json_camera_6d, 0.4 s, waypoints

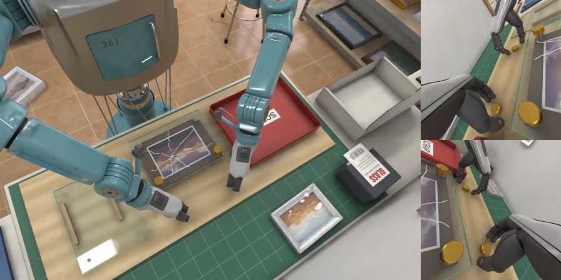R -111 191 724, -7 45 89, 93 36 -11, 44, tips 15 18 124, 24 76 126, 7 77 126. L 67 101 782, -6 44 90, 11 -89 45, 43, tips 14 -17 124, 24 -76 125, 6 -76 125. Base. Camera 768, 6 -45 -89
{"right": {"position": [-0.111, 0.191, 0.724], "rotation": [0.368, -0.820, 0.437, 0.927, 0.357, -0.111], "gripper": 0.044, "thumb": [0.015, 0.018, 0.124], "index": [0.024, 0.076, 0.126], "middle": [0.007, 0.077, 0.126]}, "left": {"position": [0.067, 0.101, 0.782], "rotation": [-0.992, -0.129, -0.004, 0.114, -0.888, 0.446], "gripper": 0.043, "thumb": [0.014, -0.017, 0.124], "index": [0.024, -0.076, 0.125], "middle": [0.006, -0.076, 0.125]}, "base": [0.000, 0.000, 0.000]}

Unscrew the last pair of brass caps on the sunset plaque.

{"right": {"position": [-0.111, 0.158, 0.677], "rotation": [0.711, -0.608, 0.353, 0.700, 0.661, -0.270], "gripper": 0.044, "thumb": [0.015, 0.018, 0.124], "index": [0.024, 0.076, 0.126], "middle": [0.007, 0.077, 0.126]}, "left": {"position": [0.065, 0.068, 0.734], "rotation": [-0.837, -0.509, 0.199, 0.543, -0.737, 0.403], "gripper": 0.043, "thumb": [0.015, -0.017, 0.124], "index": [0.024, -0.075, 0.125], "middle": [0.006, -0.077, 0.125]}, "base": [0.000, 0.000, 0.000]}
